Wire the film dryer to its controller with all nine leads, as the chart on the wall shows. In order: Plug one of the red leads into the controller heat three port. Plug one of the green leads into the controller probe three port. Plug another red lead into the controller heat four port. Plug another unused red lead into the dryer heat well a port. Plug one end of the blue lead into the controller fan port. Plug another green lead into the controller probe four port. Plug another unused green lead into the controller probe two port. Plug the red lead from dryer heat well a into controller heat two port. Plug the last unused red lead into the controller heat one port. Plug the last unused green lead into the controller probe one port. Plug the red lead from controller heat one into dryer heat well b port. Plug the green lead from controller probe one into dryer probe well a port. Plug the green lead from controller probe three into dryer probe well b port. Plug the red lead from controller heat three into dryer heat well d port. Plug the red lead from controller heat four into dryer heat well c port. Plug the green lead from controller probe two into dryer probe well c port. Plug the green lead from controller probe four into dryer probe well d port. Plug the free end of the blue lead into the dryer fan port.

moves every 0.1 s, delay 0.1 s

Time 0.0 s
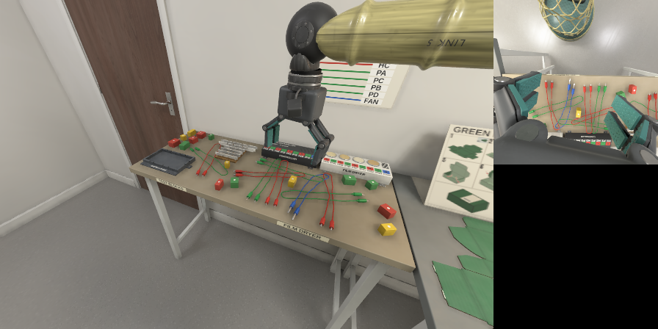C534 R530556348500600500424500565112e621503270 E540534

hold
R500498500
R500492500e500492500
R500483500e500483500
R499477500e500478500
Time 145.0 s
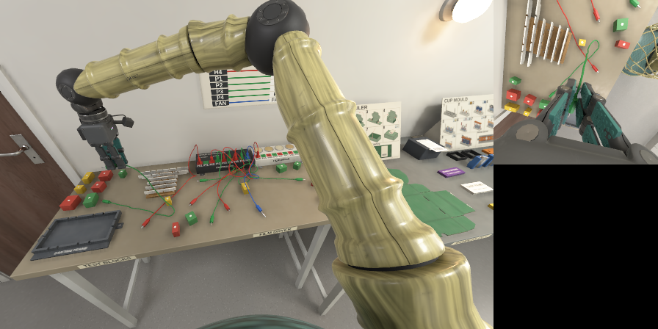C538 R402588370496600500530501405012e523505352 E483538

R550474496499484499500
R551477497499484499500e552494505
R552479498500484499500e552497504
R552481500500484499500
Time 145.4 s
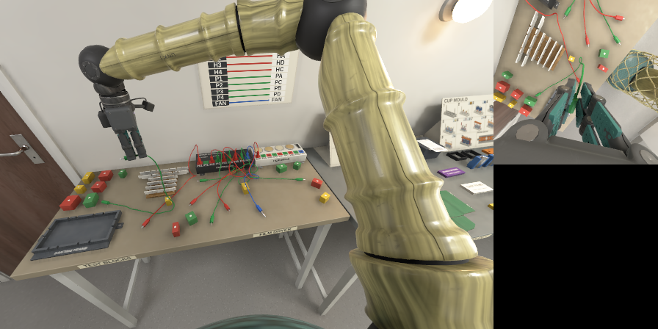C538 R420578368496600499549501413012e540501353 E483538

R553481501500484498500
R553481501501484497500
R554483502503484495500
R554485503507484492500e541495490
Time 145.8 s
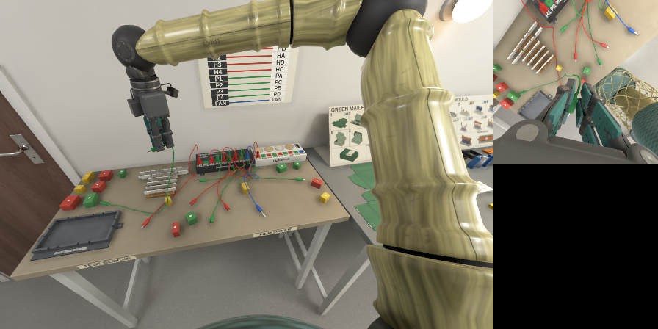C538 R446569368499600500570501429012e567499351 E483538

R554486504511484489500
R555487504515485488500
R555490504517485488500
R555493505519484488500e541492479
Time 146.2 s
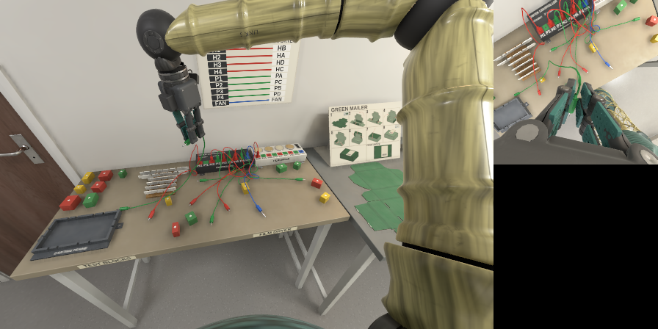C538 R467564369510598516583501445012e580496345 E483538

R555500507520484489500
R552510509520485491500
R537526509520485492500
R519541509521485493500e514512503
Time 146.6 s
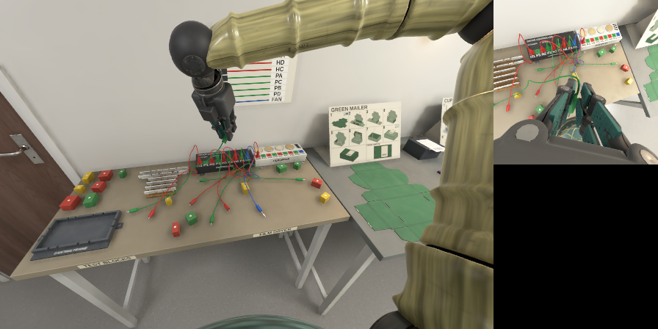C538 R490564372516587546594501466013e599495337 E483538

R497549509521484495500e493512514
R483551509521484496500e475510522
R475550508522484497500e462512528
R472548510522485499500
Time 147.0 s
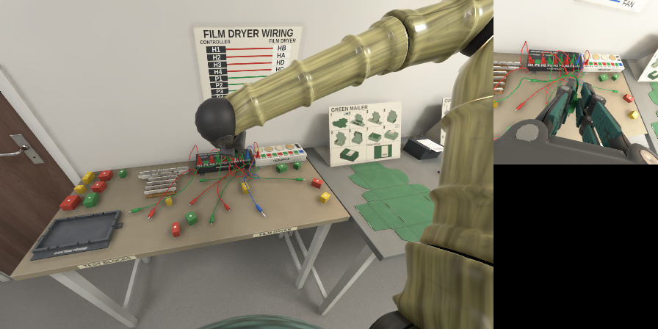C538 R492583376509568573599500488013e598499341 E483538

R471547514521487501500
R470545518521488502500
R469541523522490502500
R468535529522493502500
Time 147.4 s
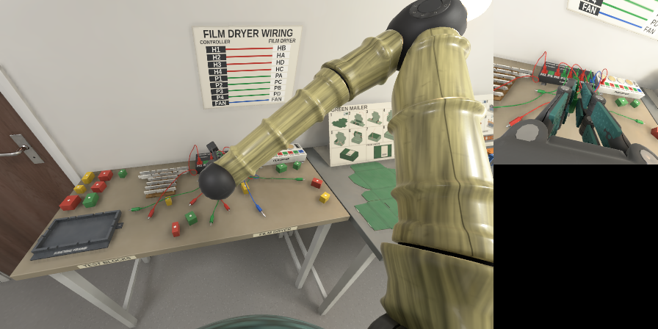C538 R480602382493541591600500508013e578508355 E483538

R469527536520496503500
R470519542518497503500e454528517
R472513546514498502500
R474511547510499501500
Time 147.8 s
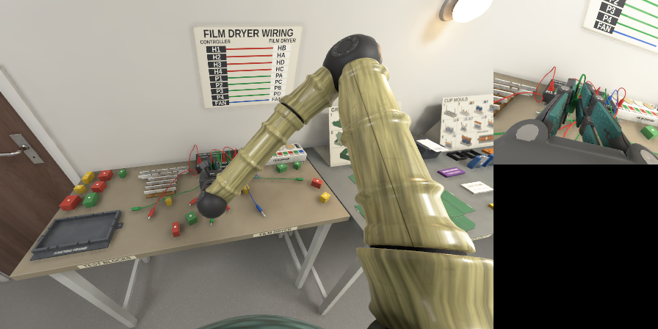C538 R467614398486512598599500515013e556521366 E483538

R476511548e480518507
R477513548502500500500e483516506
R482514543e487516506
R487515536e491516506
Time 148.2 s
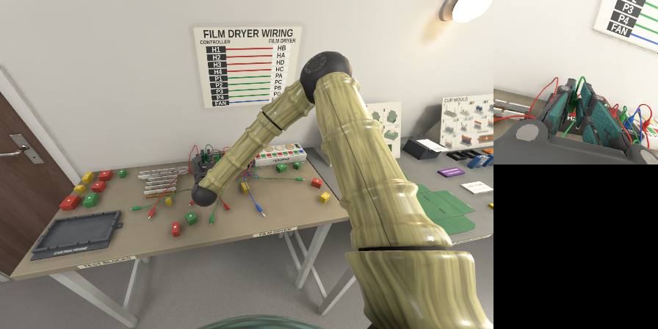C538 R455619421486502599599500514013e545531370 E483538

R492515527e494514505
R495513518e495512504
R496509510e495507502
R498505505e498504501
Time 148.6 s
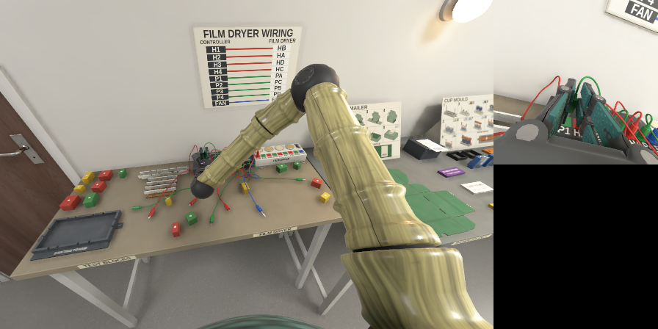C538 R452625431485502599599500515013e543535371 E483538

R499503502
hold
hold
hold
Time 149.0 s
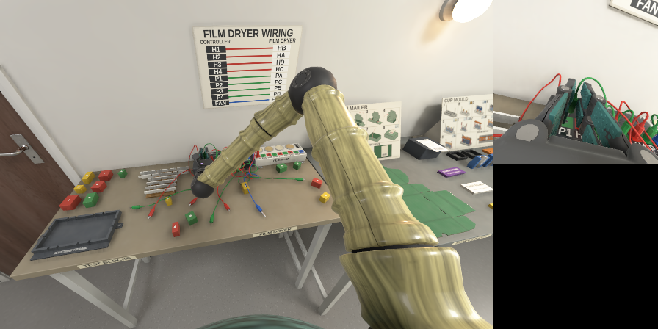C538 R452626432485503599599500515013e543536372 E483538

hold
hold
hold
hold
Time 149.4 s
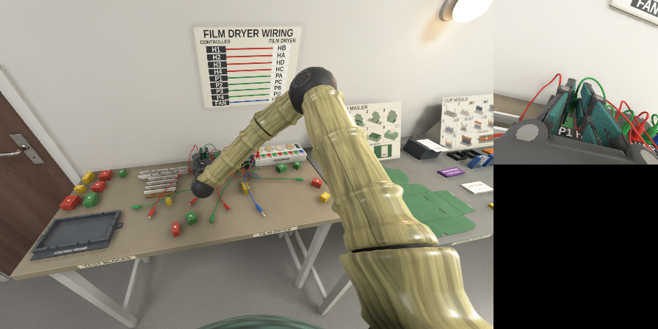C538 R452626432485503599599500515013e543537372 E483538

hold
hold
R500504500
R500507500
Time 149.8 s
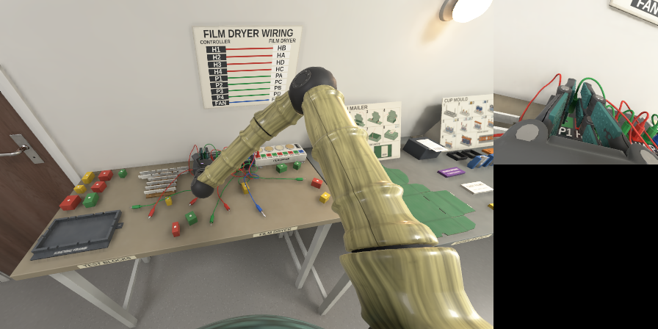C538 R452626432485503599599500515013e542537372 E483538

R500508500
R499506500
R499506499
R500508499
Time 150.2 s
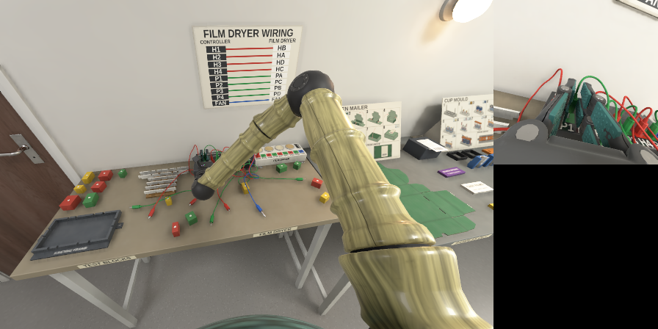C538 R452629433485503599599500515013e542539372 E483538

R500511500
R500512500
R500511500
R500512501
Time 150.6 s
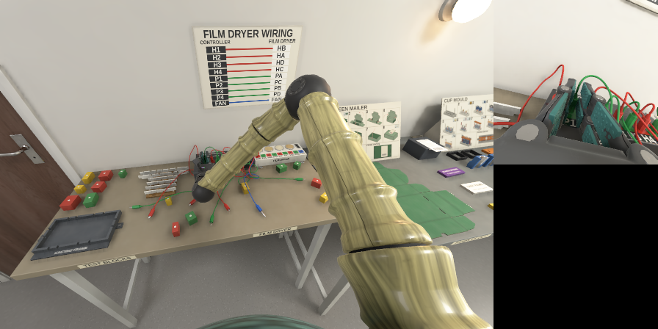C538 R452632433485501599599500515013e540542374 E483538

R500509501
hold
R500504501
R500499501
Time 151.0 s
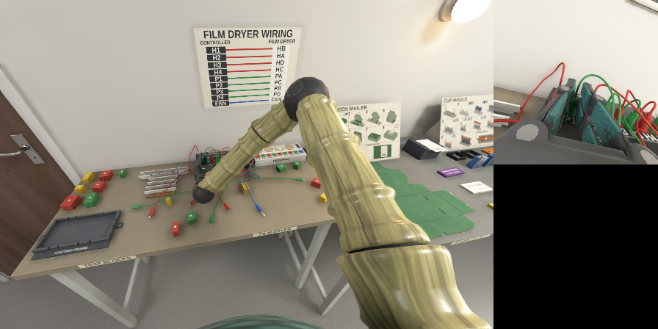C538 R452632433485501599599500515012e540542374 E483538

R500498500
hold
hold
R500499500500500500510
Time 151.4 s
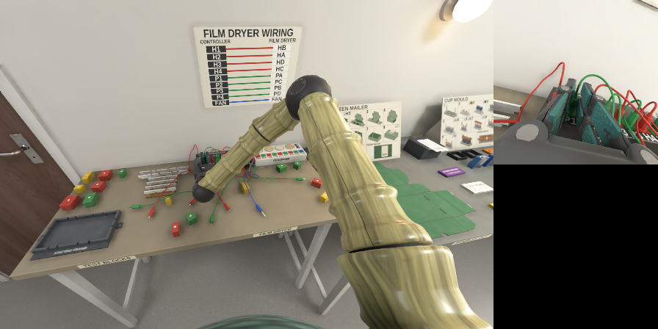C538 R452632432485503599599500515012e541541373 E483538

R500499500500500500506
hold
hold
R500498496e498496499
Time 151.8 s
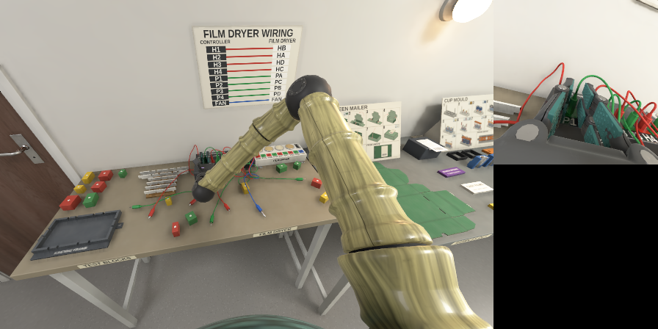C538 R452632433485503599599500515019e541541373 E483538

R502493489e501492498
R503484482e504485496
R503475478499500500500e508478493
R503472474495501499500e513472491
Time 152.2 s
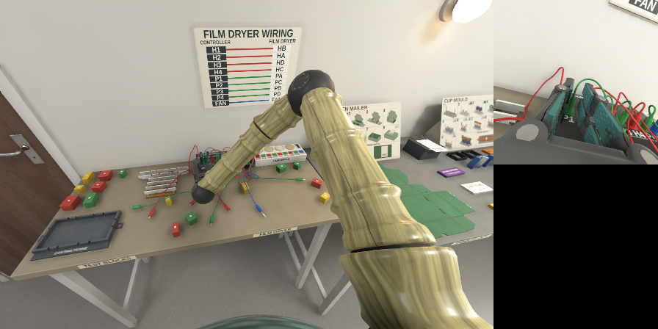C538 R453628427485503599599500515019e542538372 E483538

R505476469488502498500e519471490
R503482469484502498500e519473490
R499488473482503498500e514477490
R493493477482503498500
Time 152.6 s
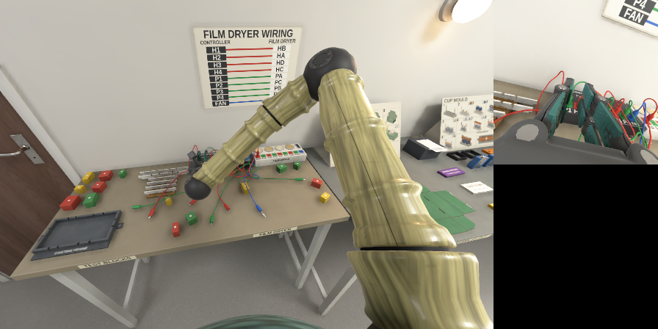C538 R454618413488525596599500512019e550524367 E483538

R488496478482503498500
R485498479481503498510
R484500480481502498500
R482502481482502498500
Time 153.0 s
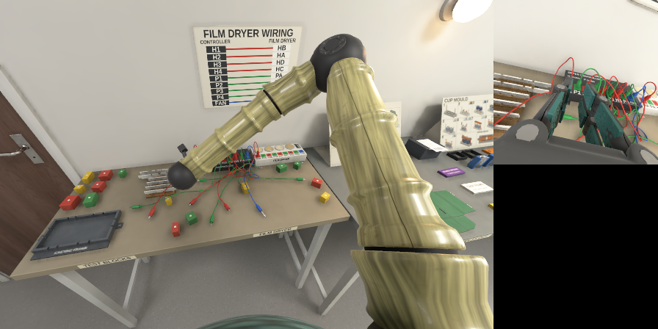C538 R449617405493547588600500508028e551520365 E483538

R481503482482502499500
R480503484481502499500
R479503484481503499500
R479504485482503499500
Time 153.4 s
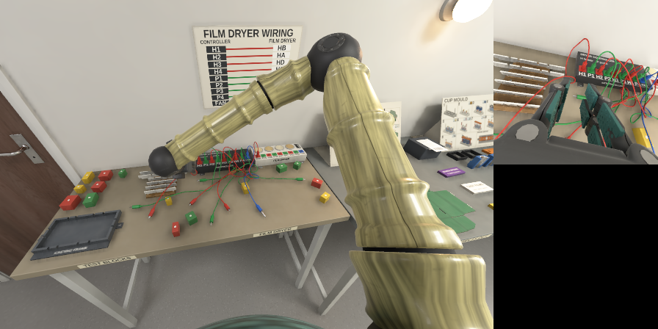C538 R440618397497572570600500504029e547520365 E483538

R478505485482502500500
R479506485482502500500
R480506486482502500500
R479507486482502500500
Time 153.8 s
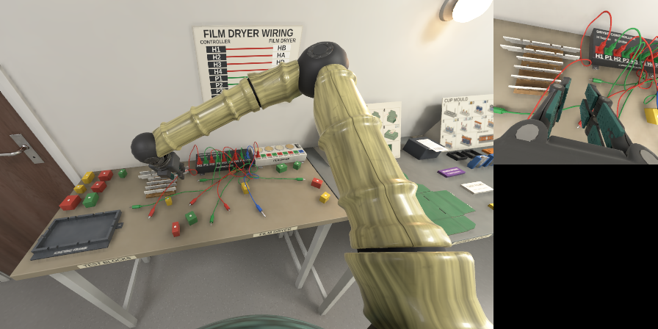C538 R431620391500586551600500501029e543524367 E483538

R479507485482502500500
R480508485482503501500
R480508486481503501500
R480511486481502501500
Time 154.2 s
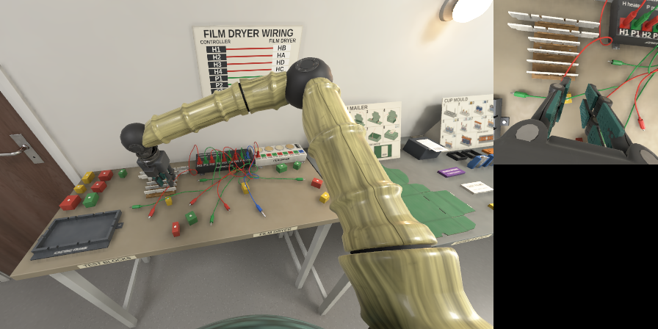C538 R423624384501597526600500497029e538531370 E483538

R479514485482502501500
R478518485485502501500
R479522486489502501500
R482523487493501501500
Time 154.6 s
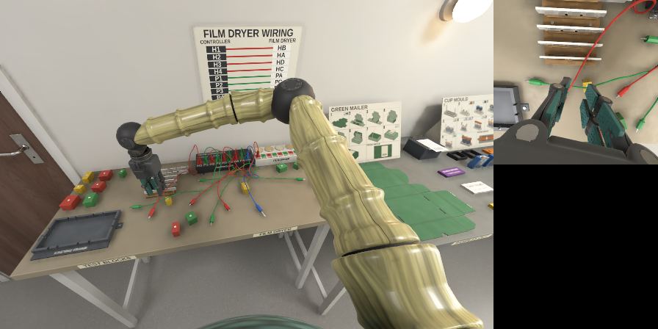C538 R412632377500600500600500493029e529546373 E483538

R486519490
R491512494
R495507496500500500500
R498503498
